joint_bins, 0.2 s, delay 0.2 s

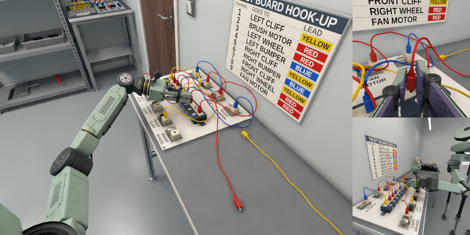R joints -79 71 59 67 50 74 66, 799 323 95, 68 -70 -22, -72 -70 1, 12. Torso joints 584. Base. Camera 337 -190 593, 46 59 -66, 77 -64 -4

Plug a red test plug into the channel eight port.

129 128 128 128 128 127 128 0 128 128 128 128
